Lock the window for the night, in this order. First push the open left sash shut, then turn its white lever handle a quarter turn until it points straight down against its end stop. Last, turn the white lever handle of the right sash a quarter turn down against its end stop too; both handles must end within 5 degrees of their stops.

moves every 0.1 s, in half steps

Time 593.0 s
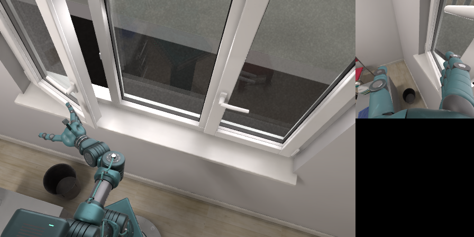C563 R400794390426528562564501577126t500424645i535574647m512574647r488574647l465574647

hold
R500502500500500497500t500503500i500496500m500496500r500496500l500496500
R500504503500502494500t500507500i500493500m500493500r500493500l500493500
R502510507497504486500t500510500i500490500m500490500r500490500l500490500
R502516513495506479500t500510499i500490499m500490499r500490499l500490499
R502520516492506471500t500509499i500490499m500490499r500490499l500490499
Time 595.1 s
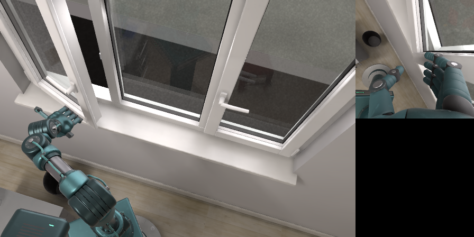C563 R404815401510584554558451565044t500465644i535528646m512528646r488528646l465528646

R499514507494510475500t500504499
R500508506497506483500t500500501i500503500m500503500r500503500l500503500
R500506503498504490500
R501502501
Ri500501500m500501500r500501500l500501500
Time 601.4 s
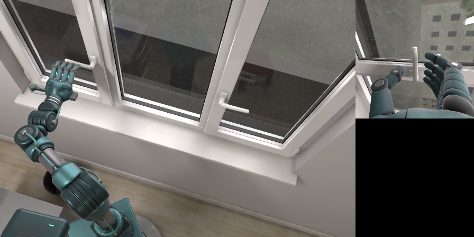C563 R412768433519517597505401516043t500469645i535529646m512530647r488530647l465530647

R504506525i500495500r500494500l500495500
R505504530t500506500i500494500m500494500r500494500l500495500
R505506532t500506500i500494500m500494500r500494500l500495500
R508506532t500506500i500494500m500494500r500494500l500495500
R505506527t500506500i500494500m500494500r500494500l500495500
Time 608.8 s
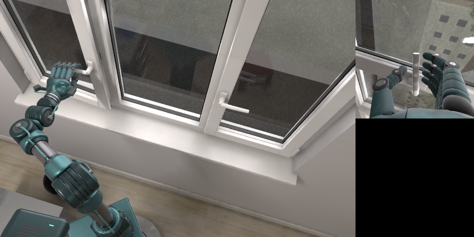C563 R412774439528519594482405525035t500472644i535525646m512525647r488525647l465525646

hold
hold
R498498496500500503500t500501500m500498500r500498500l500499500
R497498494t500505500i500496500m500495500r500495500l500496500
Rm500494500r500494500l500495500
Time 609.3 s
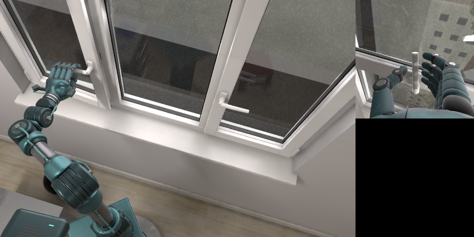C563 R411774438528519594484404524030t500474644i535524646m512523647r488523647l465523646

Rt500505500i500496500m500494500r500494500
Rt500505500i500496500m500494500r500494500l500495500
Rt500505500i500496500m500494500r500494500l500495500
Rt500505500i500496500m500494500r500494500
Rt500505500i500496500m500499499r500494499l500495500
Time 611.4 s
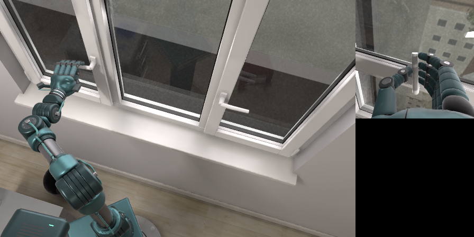C563 R414773443522519596482404523010t500486644i535515646m512515646r488514646l465513647

hold
hold
R501504501498500496500
R503506503497500492500t500520490m500492497r500491497l500489496
R503512503495502485500
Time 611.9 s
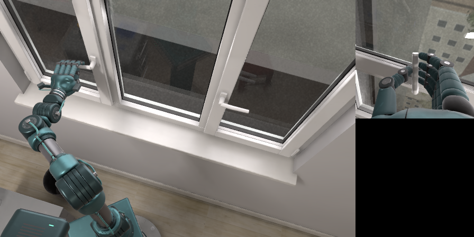C563 R414774443522519596479405524010t500487643i535516647m512515646r488514646l465513646

R506518503494502475500i500488496m500491497l500490497
R507524501490502466500
R511528500489502462500
R514528500486502459500t500518491i500485495m500489497r500490497
R514528500486502459500
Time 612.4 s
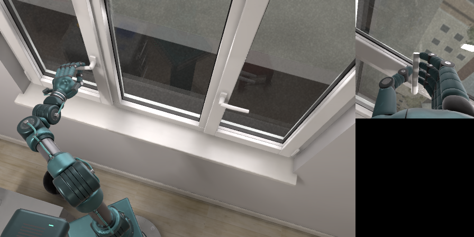C563 R415778443527519594454417530010t500487643i535517647m512516646r488514646l465512647

R517526499487502458500
R518526498487502458500
R521524498487502458500
R521522498487502458500
R524522498487502458500
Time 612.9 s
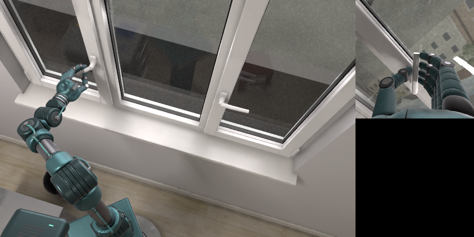C563 R419782442533517593429439537010t500487643i535517647m512516647r488514647l465512647

R524520498489502459500
R527518498487502458500
R527516498487502458500
R528514496487502458500
R530512498489504456500
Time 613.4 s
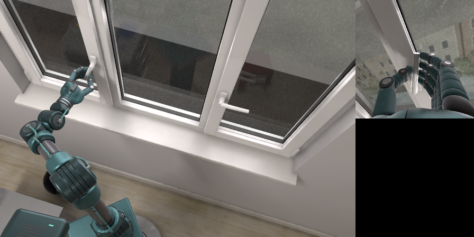C563 R423785441538514591415466540010t500487643i535518647m512516647r488514647l465512647

R530510498489504459500
R530508498490502461500
R527504498492502465500
R524502498493502472500i500484494m500489496l500492497
R523502499494502475500
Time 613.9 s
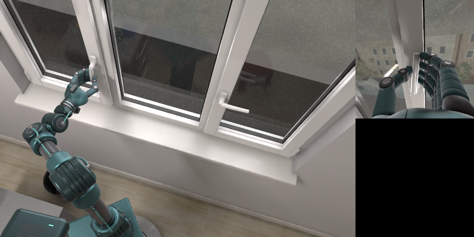C563 R428787439542510590409496542010t500487643i535518647m512516647r488514647l465511647

R521500498494502478500
R520500499494502478500
R520500499495502479500
R518498501497502480500t500518492i500483494
R516498501497502486500
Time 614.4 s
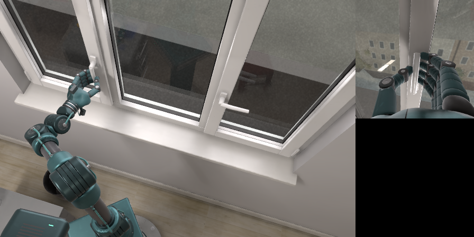C563 R430787439543507590410511542010t500487643i535519647m512517647r488514647l465511647

R516498501498502490500t500517492m500488496l500493497
hold
Ri500480493m500486495
R513498501
hold
R513498501500504497500t500508497i500489497m500493498r500495498l500497499
R510498501501504501500t500501500i500499500m500500501r500499500l500500501
R507500501503502506500t500499500i500501500m500501500r500501500l500501500
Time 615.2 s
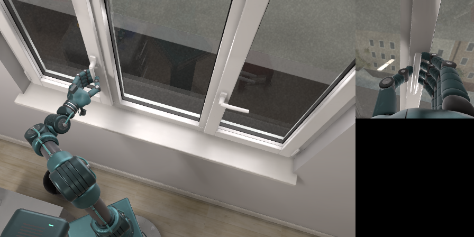C563 R431787439543507590410511542011t500488643i535521648m512519647r488515647l465512647

R503500500503502508500
R497500500503500508500t500498500m500500499r500500499l500500499
R494500500503500508500t500498500i500501500m500500499r500500499l500500499
R491500495503500508500t500494500i500504500m500504500r500505500l500505499
R488500486502500507500t500487500i500507499m500508500r500508500l500512499
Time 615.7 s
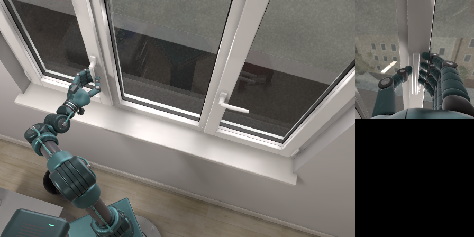C563 R430787439543508590410504543016t500484644i535523648m512520647r488517647l465514647

R486502468500500508500t500482500i500509499m500510500r500510500l500515499
R486504445500500511500t500484500i500509499m500510500r500510500l500513500
R503510429501500517500t500490501i500505500m500506500
R540520428499506524500t500496501i500501500m500502500r500504500l500503501
R575526441499510527500i500498500m500499500r500501500
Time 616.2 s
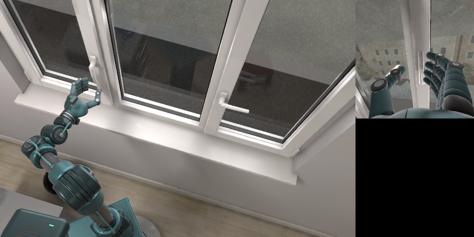C563 R431789426543513589410492544043t500469644i535532647m512531647r488529647l465530646

R594528462499514524500i500497500
R604530477499516521500
R609530487499516521500
R609528490501516520500
R609528490501516517500
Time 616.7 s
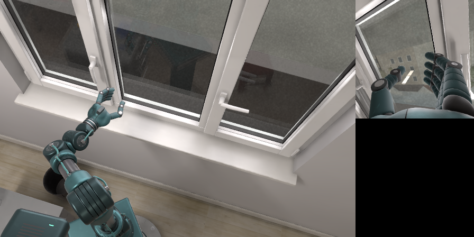C563 R453796419549521585419477553043t500468645i535530647m512530647r488529647l465530647

R609530490501518517500
R607528488503518517500
R606528487503518517500
R607528485505516515500
R608528484505516515500
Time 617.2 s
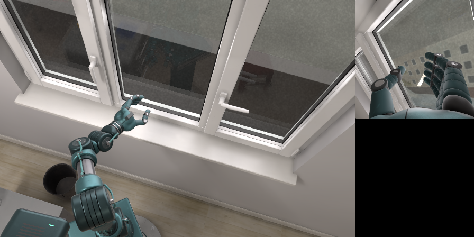C563 R484804416559527576433463564043t500468645i535530647m512530647r488529647l465530647

R606528481506516517500
R605526478508514518500
R605524475509514520500
R601518474509512520500
R594510473509510520500
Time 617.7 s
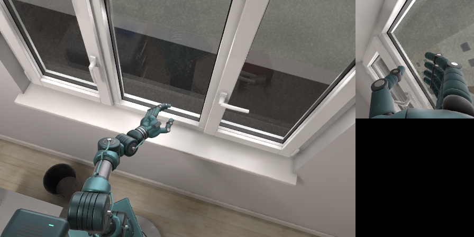C563 R510810411563532571448449569043t500468645i535530647m512530647r488529647l465530647

R588502473512508519500
R581496472515508519500
R578488472516506518500
R576480472518504519500
R571470471520502519500
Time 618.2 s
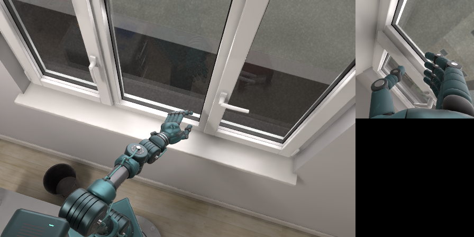C563 R529809405562533571460435565043t500468645i535530647m512530647r488529647l465530647

R567464470520500519500
R564458467522498518500
R561454464522496518500
R557450463523496519500
R555444461525494520500
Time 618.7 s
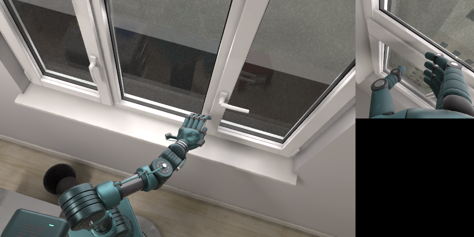C563 R546798395556529578473417549043t500468645i535530647m512530647r488529647l465530647

R555438459525492520500
R557432454526492522500
R557426454528490523500
R557426463529488525500
R560428477530486523500
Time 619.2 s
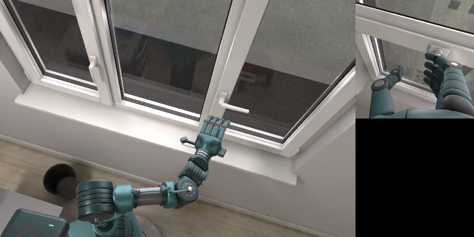C563 R560781385545520587488405528043t500468645i535530647m512530647r488529647l465530647

R555438497528488520500
R550452514523490519500
R539466520519492515500
R528480520513494509500
R515490514507498504500
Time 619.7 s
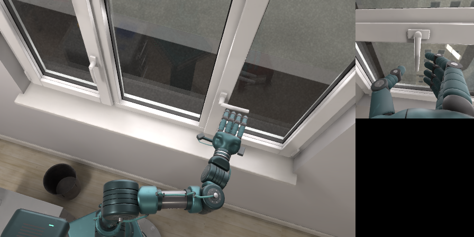C563 R571769387535510593501401510043t500468645i535530647m512530647r488529647l465530647

hold
hold
hold
R502500507t500503500i500497500m500497500r500497500l500497500
R505500515t500506500i500495500m500494500r500494500l500494500
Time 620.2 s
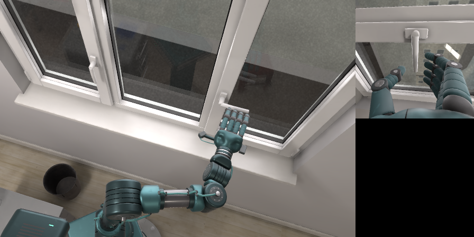C563 R572769388535509593502400509041t500469645i535528647m512529647r488528647l465528647

R509502522i500495500
R511502527t500506500i500495500m500494500r500494500l500494500
R511504529t500506500i500495500m500494500r500494500l500494500
R511504529t500506500i500495500m500494500r500494500l500494500
R509504525t500506500i500495500m500494500r500494500l500494500
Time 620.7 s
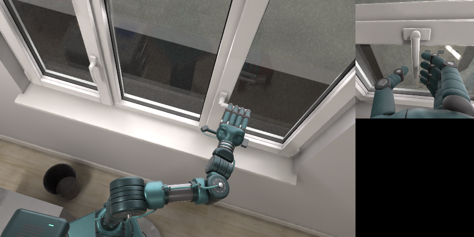C563 R575770395535509593502400509025t500477645i535521647m512520647r488519647l465520647

R506502520t500506500i500495500m500494500r500494500l500494500
R503500511t500506500i500495500m500494500r500494500l500494500
Rt500506500i500495500m500494500r500497500l500494500
Rt500506500i500495500m500499500r500500499l500499500
Rt500506500i500495500m500500499l500500499
